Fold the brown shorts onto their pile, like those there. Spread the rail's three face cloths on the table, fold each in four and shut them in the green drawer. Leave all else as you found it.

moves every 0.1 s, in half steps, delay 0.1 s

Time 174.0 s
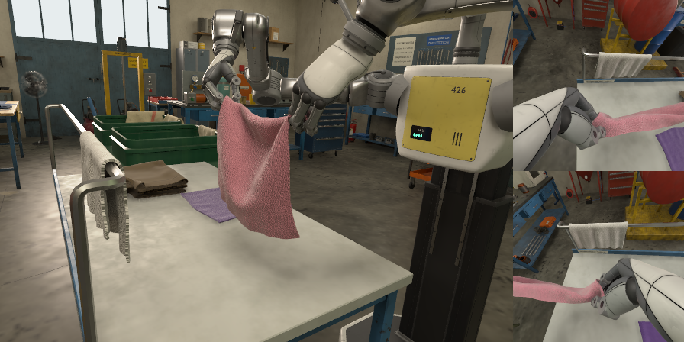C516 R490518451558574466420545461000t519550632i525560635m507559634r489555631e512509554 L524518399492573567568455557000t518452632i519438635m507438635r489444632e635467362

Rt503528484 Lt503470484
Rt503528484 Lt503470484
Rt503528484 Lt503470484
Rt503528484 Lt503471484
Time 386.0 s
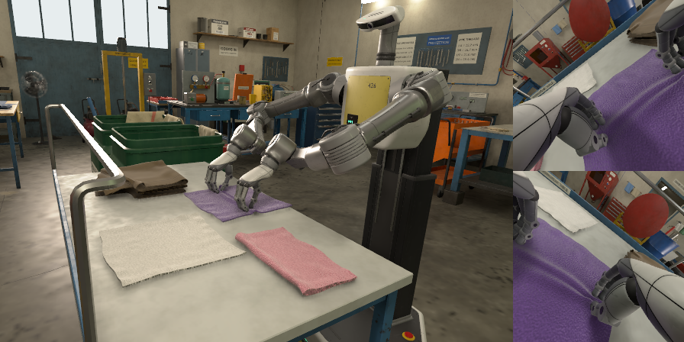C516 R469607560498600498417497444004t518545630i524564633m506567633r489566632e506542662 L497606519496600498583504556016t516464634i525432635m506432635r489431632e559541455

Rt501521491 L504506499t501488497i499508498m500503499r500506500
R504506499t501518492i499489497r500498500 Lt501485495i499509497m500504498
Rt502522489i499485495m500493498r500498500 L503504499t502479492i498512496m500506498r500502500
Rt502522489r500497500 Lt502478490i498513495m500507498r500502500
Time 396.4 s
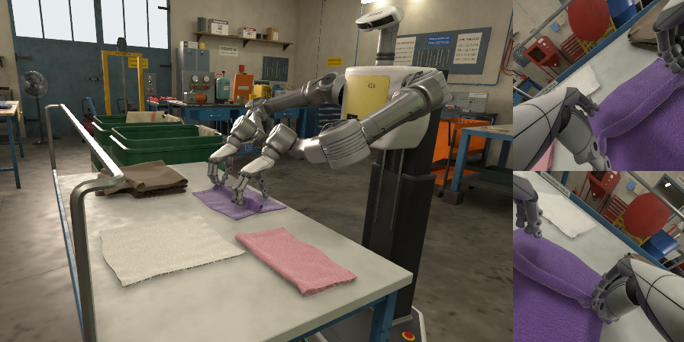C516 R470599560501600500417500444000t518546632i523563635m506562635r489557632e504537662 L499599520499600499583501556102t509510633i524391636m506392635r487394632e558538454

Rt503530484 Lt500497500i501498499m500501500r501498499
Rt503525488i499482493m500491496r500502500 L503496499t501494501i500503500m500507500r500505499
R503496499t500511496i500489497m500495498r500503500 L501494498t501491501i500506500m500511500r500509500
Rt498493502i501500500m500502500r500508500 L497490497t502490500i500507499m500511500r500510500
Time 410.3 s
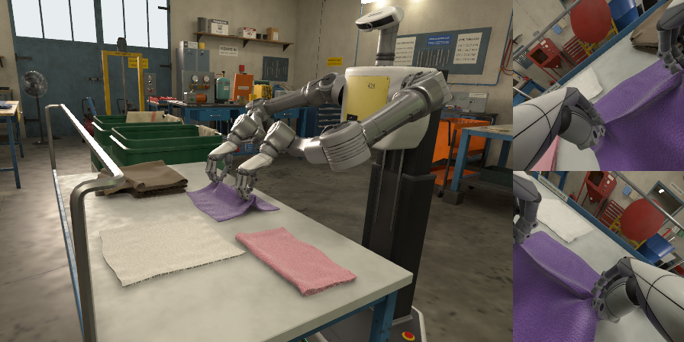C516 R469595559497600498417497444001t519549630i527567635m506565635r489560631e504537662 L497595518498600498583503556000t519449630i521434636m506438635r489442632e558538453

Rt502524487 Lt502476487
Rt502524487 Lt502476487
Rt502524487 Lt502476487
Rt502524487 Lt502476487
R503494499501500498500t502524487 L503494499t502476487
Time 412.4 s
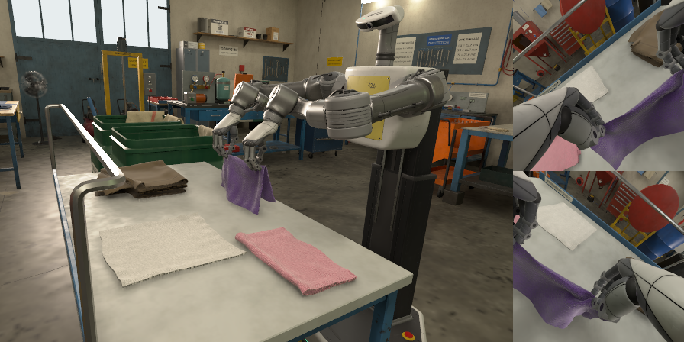C516 R478569560514599509418516445001t518548631i527566635m506564635r489559631e498517659 L505569519514599509582484555000t519449631i521434636m506438635r489442632e557518447

R506492500t502525487 Lt502475486e497488501
Rt502525486i495478491m500488495 Lt502475486
Rt503526486 Lt502475487m500509496
Rt503526486i496477491r500499500 Lt502476487
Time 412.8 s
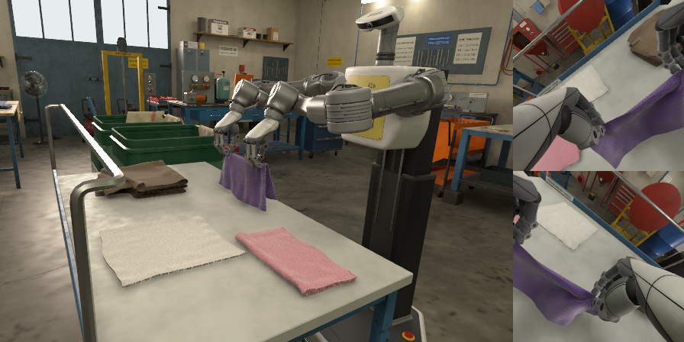C516 R478568560514598510418517445000t518548631i525567635m507563635r489559631e497516659 L505569519514599510582483554000t519449631i521434636m506438635r489442632e557516447

Rt503526486 Lt502475486
Rt503526486 Lt502475486i500525490r500501500
Rt503526486 Lt502475486
Rt503527486m499488495 Lt502475486m500510496
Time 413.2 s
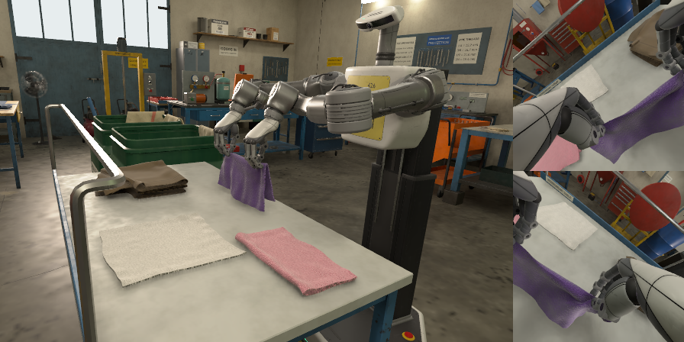C516 R478569560514598510418517445000t518548631i528564635m507563635r489558631e497516659 L505569519514599510582483554000t519449631i519434636m506439634r489443632e557516447

Rt503527486 Lt502475486
Rt503527486r500499500 Lt503475486
Rt503527485i494478491 Lt503475486
Rt503527485 Lt503474486
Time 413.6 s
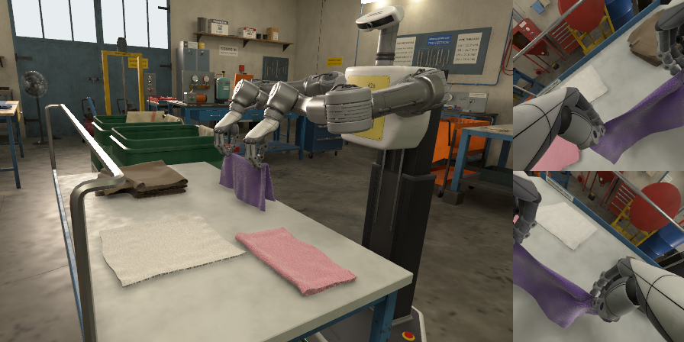C516 R478569560514598510418517445000t518548631i528564635m507563636r489558631e497516659 L505569519514599510582483554000t519450631i519434636m506440635r489443632e557516447

R499504497501500496500t503527485 L501504496501498498500t503474486
R496512494504500495500t503527485m499488494r500499500 L498512495504498495500t503474486
R494518494505500493500t503528485 L492518493505500493500t503474486
R492520493505500493500t503528485 L489520490505500493500t503474486
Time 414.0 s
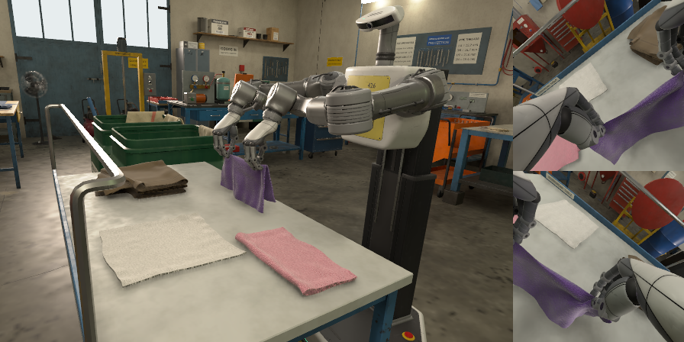C516 R477571560517598511419520445000t518548631i527564636m507563636r489557631e497516658 L505571519517598511581480555000t519450631i519434636m506440635r489443632e557517447

R488522492505500491500t503528485 L489522490505500491500t503474486
R487524489507500492500t503528485i495477490 L489526490508500490500t503474485
R485526488508500490500t503528485m499487494 L485528488508500490500t503474485
R483528488508500488500t503528485 L484528486508500490500t503474485
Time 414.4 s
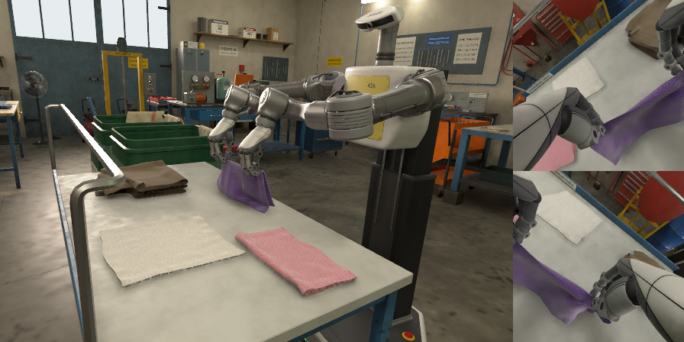C516 R475576558524596515420528447000t518548631i528564636m507563636r489557631e495518654 L502576517524596515580472553000t519450631i519434636m506440635r489443632e558520447

R479528486508500488500t503528485 L482530485508500488500t503474485
R477530486508500488500t503529485i493479491r500499500 L480532485511500487500t503474485
R476530485511500487500t503529484 L477532481512498485500t503474485
R476530485512500485500t503529484 L475530481511498487500t503474485
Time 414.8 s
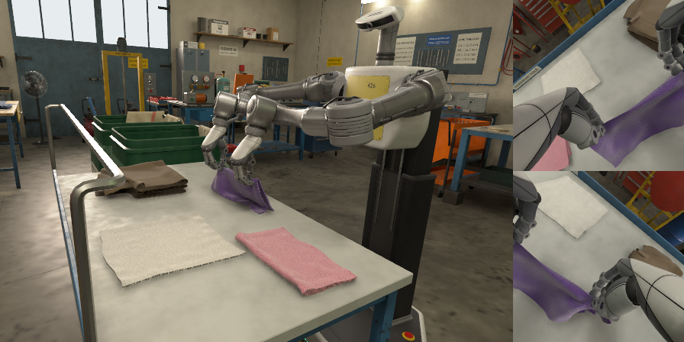C516 R469583555534591523424541449000t518549632i527563636m506562636r489556631e492521644 L497583514534591523576459551000t519450631i519434636m506440635r489443632e558524447

R474530483510500484500t503529484i495477490 L475530481509500486500t503474485
R472532484509500486500t503529484 L475532481510500484500t503474485
R472532484511500487500t503529484m500487494 L473532480510500484500t503474485
R470530483511500487500t503529484i490483492r500499500 L472530477509500486500t503474485
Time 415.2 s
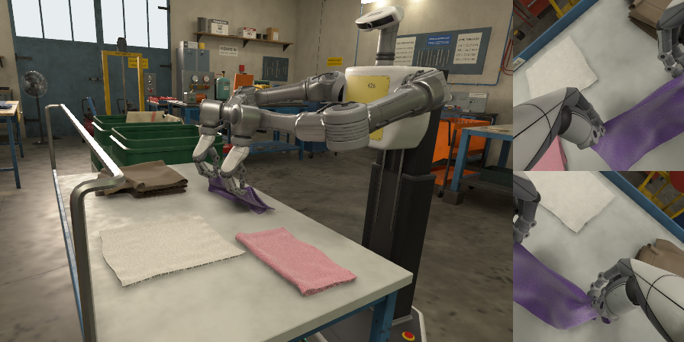C516 R464589552544585528429552452000t518548632i532559635m506562635r489556631e490523636 L492589511543585529571448548000t519450631i519434636m506440635r489443632e557526449

R470528483508500488500t503530484 L472528477508500488500t503474485
R472528484508500490500t503530484 L474528478508498488500t503474485r500501500
R471526486508500490500t503529484i492481491 L475526481508498490500t503474485
R471524486510500491500t503529484 L475524481508500490500t503474485
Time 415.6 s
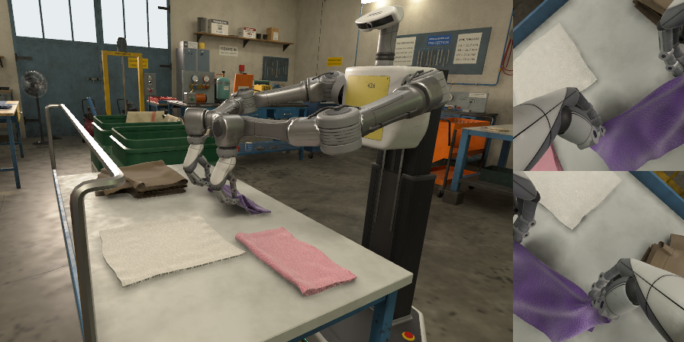C516 R458596548553578534436563456000t518549632i531560635m506562636r489555631e489527621 L485596507552578535565437543000t519450631i519434636m506440635r489444632e554530455

R473522486507500492500t503529484m500486494 L476524479505500491500t503474485m500509495
R476520485506500494500t503530484i489483493 L478522479505500491500t503474485
R477516488506500494500t503530484 L481518483505500493500t503474485
R480514491506498496500t503530484i490482492r500499500 L483514483505500493500t503474485
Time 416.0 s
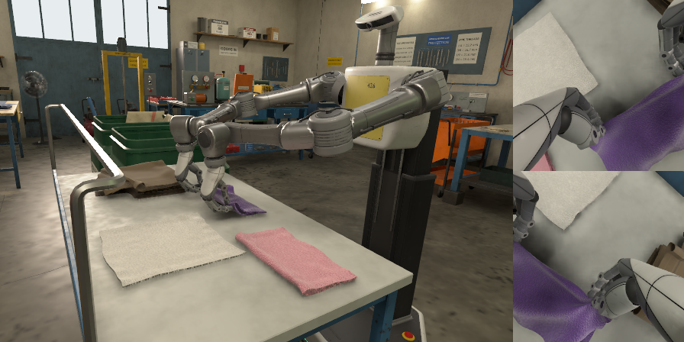C516 R452601545558572538440570460000t519549632i526561636m507562636r489555631e489529607 L480601504557572539560431540000t519450631i519434636m505440635r489444632e550532462

R483514494504498495500t503530484i495478490 L484512484502500494500t503474485
R487510495503500497500t503529483 L489510488501500496500t503474485
R492504499t503529483 L494504492t503474485
Rt503529483i498476489 L502500494498498499500t503474485
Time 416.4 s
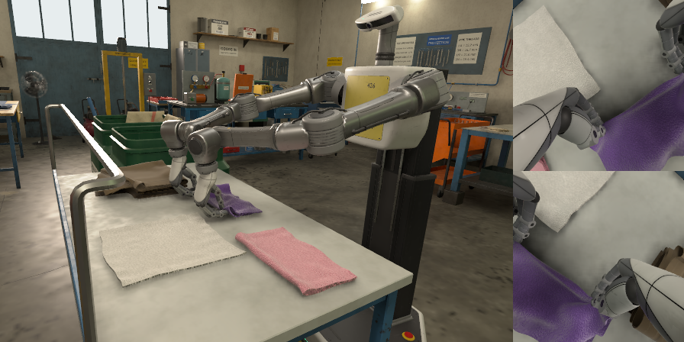C516 R449603543561569539443572461000t519550632i523562636m506561636r489554631e491530599 L477603502560569540558428538000t519450631i519434636m505440634r489444632e547532468

Rt503529483 Lt503474485
Rt503529483 Lt503474485
Rt503529483i496476489m499486493 Lt503474485
Rt503529483 Lt503474485
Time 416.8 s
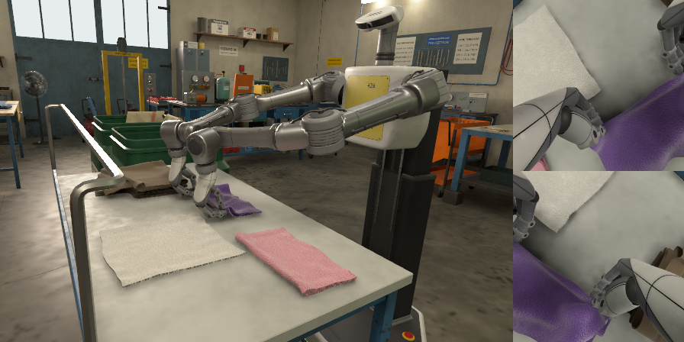C516 R449603544560569539443572461000t519550632i525562636m507562636r489554631e491530599 L477603502560569540558428539000t519450631i519434636m505440634r489444632e547532468

R504492506501498504500t503529483 L507490498497500503500t503474485
R510482508499498510500t503529483e492488529 L513482500494502506500t503474485
R516474510495500513500t503529483 L518476504492500510500t503474485e512488470
R519470513491500514500t503529483 L521472507492500512500t503474485e514484467
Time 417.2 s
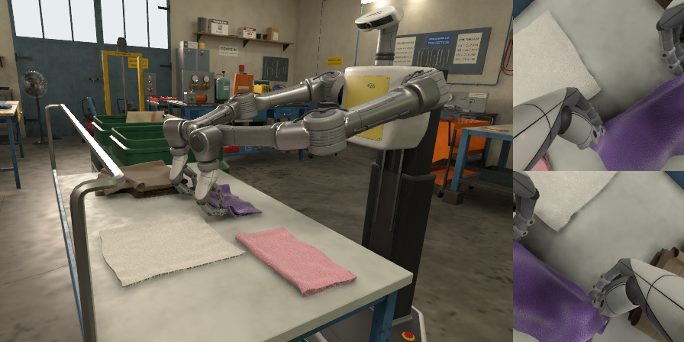C516 R450601544556573539439568460000t519551632i528561636m505562636r489554631e489528606 L478601503557573538561432541000t519450631i519434636m505440634r489444632e549531463

R521468514489500513500t503529483 L523468508491500514500t503474485
R523464514488500515500t503529484 L525464509488500515500t503474485
R527460514490500518500t503529484 L526460509488500517500t503474485
R528458516488500517500t503529484 L530458511488500517500t503474485
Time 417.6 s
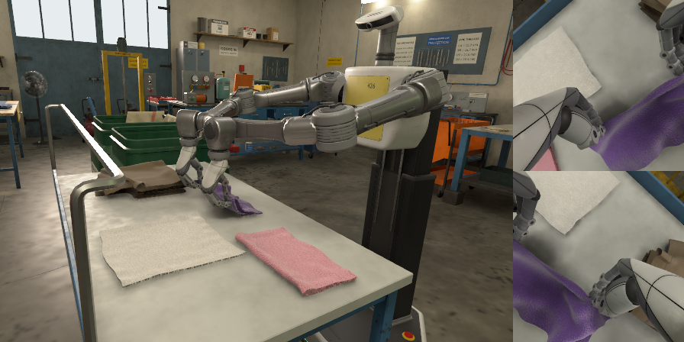C516 R454594546547582533432558455000t519551632i528561636m505562636r489554631e488525620 L482594505548582532568443545000t519450631i519434636m505440635r489444632e553527455

R532456518488500517500t503529484m501485493r500499500 L533456514488500517500t503474486
R534454518487502519500t503529484 L533454514488500517500t503474486
R534452518487500519500t503529484 L535452514487500519500t503474486
R536450519487500519500t503529484 L537452515487500519500t503474485
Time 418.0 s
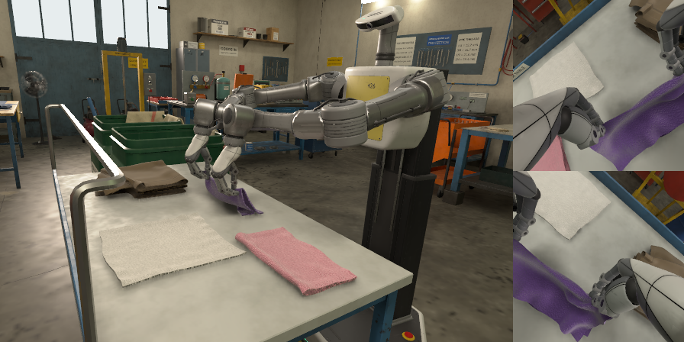C516 R460586549535590525425543450000t519551632i528561636m507562637r489553631e489522634 L488586508536590524575457550000t519450631i519434636m505440635r489444632e557523449

R538450519488500517500t503529484e511478559 L536452517487500519500t503474485
R540452520488500517500t503529484 L536452517488500517500t503474485
R538454519488500517500t503528484 L536454517488500515500t503474486e503476491
R538458519488500515500t503528483 L539458516489500513500t503474486e499478496
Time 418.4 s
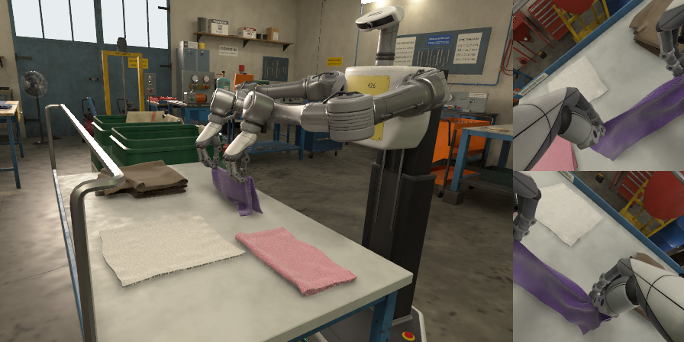C516 R467577553523596517420529447000t519551632i528561636m507562637r489553631e492518646 L494576511524596516580471553000t519449631i519434636m505440635r489444632e559519446

R538460519489500513500t503528483 L537462515489500513500t503474486e499482497
R538464518492500510500t503528483 L537468515492500512500t503474486e498484499
R536470517495500509500t503528484 L535472514495500509500t503474485i503526489
R535476516495500507500t503528484 L533476514495500507500t503474485
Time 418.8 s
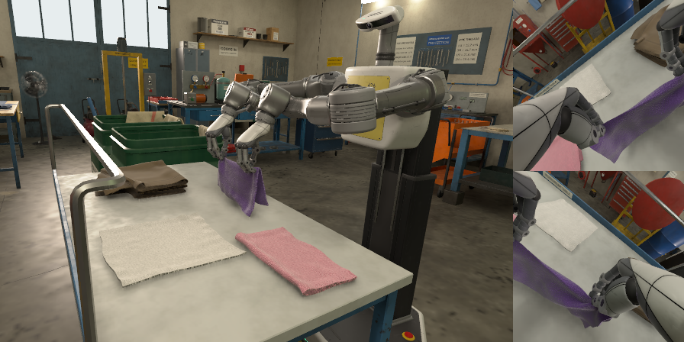C516 R473570556515598511418518446000t519552632i528561636m507562637r489553631e495515654 L501570515515598510582482554000t519449631i518434636m505440635r489444632e559516445

R533480516495500507500t503528484 L531482513494500504500t503474485
R529482514496500505500t503528484 L528486512497500503500t503474486
R518488508t503528484 L517490506497500501500t503474486
R509494503t503528484 Lt503474485
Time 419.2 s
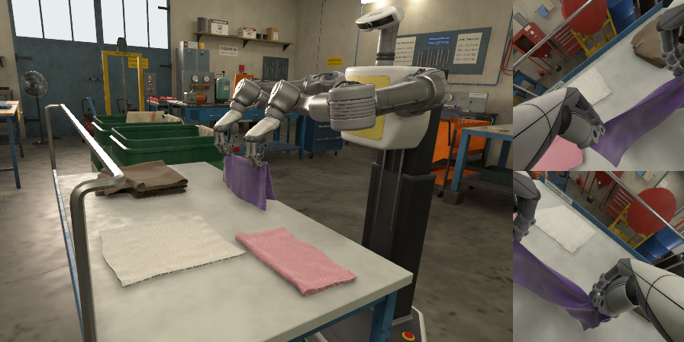C516 R478567558511599508417514445000t519552632i528561636m507562637r489553631e497515658 L505567517511599508583486555000t519449631i518434636m505440635r489444632e558514445

Rt503528484 Lt503474485
Rt503528484 L503500499t503474485
Rt503528484 Lt503474485
Rt503528484 Lt503474485
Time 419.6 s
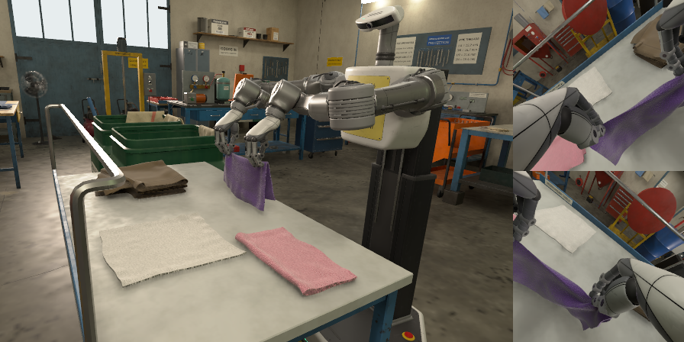C516 R478567558512599509418514445000t519552632i528561636m507562637r489553631e497514658 L505567517512599507582486555000t519449631i518434636m505440635r489444632e558514446

Rt503528484 Lt503474485
Rt503528484 Lt503474485
Rt503528484 Lt503474485
Rt503528484 Lt503474485
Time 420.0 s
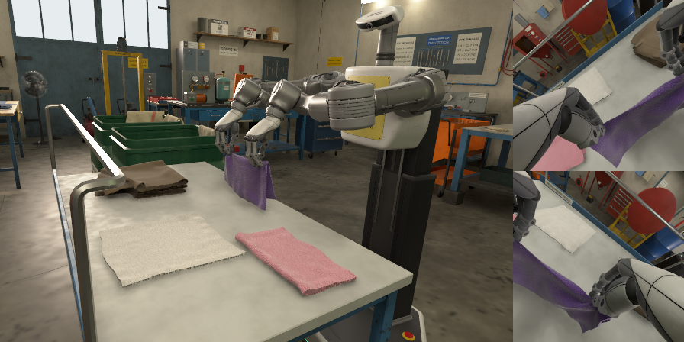C516 R478567558512599509418514445000t519552632i528561636m507562637r489553631e497514658 L506567517512599507582486555000t519449631i518434636m505440635r489444632e558514446

Rt503528484 Lt503475485
Rt503528484 Lt503474485
Rt503528484 Lt503475486
Rt503528484 Lt503474486
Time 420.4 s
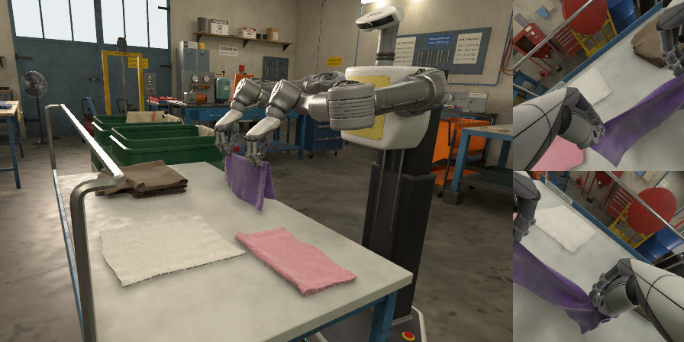C516 R478567558512599509418514445000t519552632i528561636m507562637r489553631e497514658 L506567517512599507582486555000t519449631i518434636m505440635r489444632e558514446

Rt503528484 Lt503474486
Rt503528484 Lt503474486
Rt503528484 Lt503474485
Rt503528484 Lt503474485
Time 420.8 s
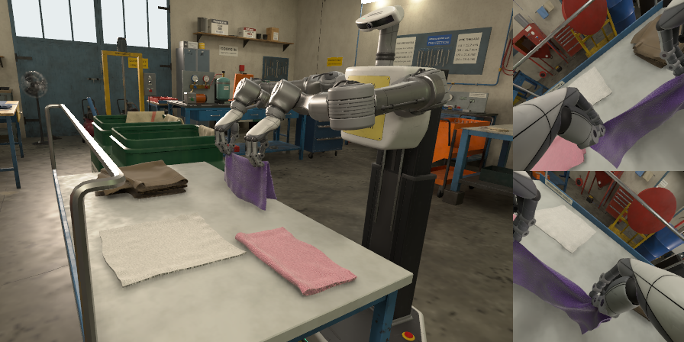C516 R478567558512599509418514445000t519552632i528561636m507562637r489553631e497514658 L506567517512599507582486555000t519449631i518434636m505440635r489444632e558514446

Rt503528484 Lt503474485
Rt503528484 Lt503474485
Rt503528484 Lt503474485
Rt503528484 Lt503474485
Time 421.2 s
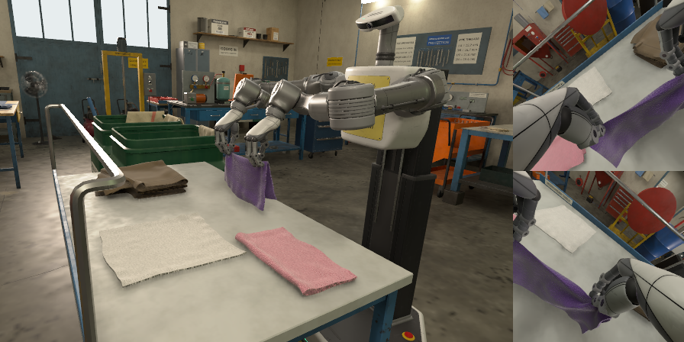C516 R478567558512599509418514445000t519552632i528561636m507562637r489553631e497514658 L506567517512599507582486555000t519449631i518434636m505440635r489444632e558514446

Rt503528484 Lt503474485
Rt503528484 Lt503474485
Rt503528484 Lt503474485
Rt503528484 Lt503474485
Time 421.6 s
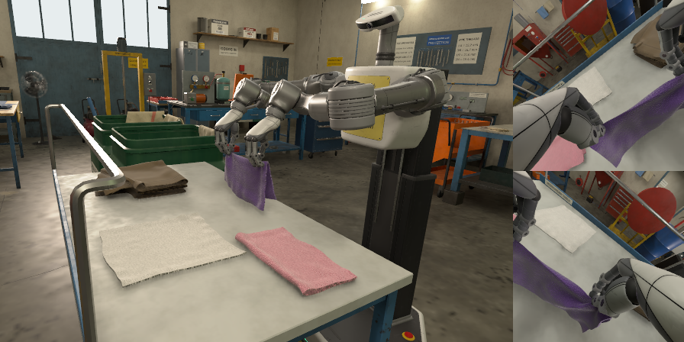C516 R478567558512599509418514445000t519552632i528561636m507562637r489553631e497514658 L506567517512599507582486555000t519449631i518434636m505440635r489444632e558514446

Rt503528484 Lt503474485
Rt503528484 Lt503474485
Rt503528484 Lt503474485
Rt503528484 Lt503474485
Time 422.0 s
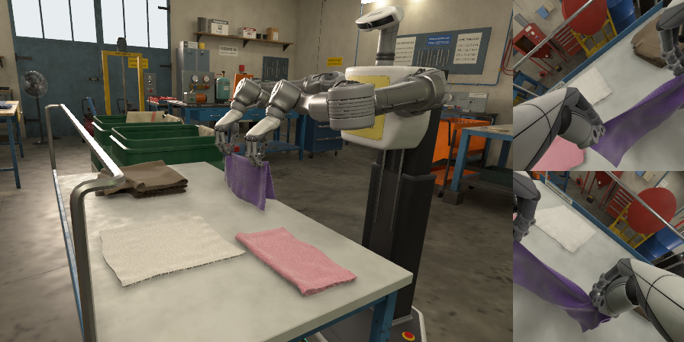C516 R478567558512599509418514445000t519552632i528561636m507562637r489553631e497514658 L506567517512599507582486555000t519449631i518434636m505440635r489444632e558514446

R503502499500498500500t503528484 L501502496503500499500t503474485
R499508497501498498500t503528484 L498508495503500497500t503474485
R496512494502500494500t503528484 L494514492504498495500t503474485
R494514494503500492500t503528484 L491518490505498493500t503474485
R491516490505500493500t503528484 L489520490506500494500t503474485
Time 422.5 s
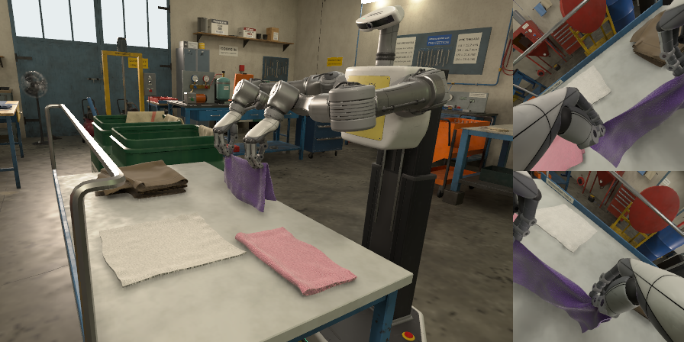C516 R477569557514598510418517445000t519552632i528561636m507562637r489553631e496516656 L504569516514599509582483555000t519449631i518434636m505440635r489444632e558516445

R491520490505500493500t503528484 L489520488507500492500t503474485
R489522490505500491500t503528484 L488522487507500492500t503474485
R485524488505500491500t503528484 L484526486506500489500t503474485
R482524485508500490500t503528484 L482528485508500488500t503474485
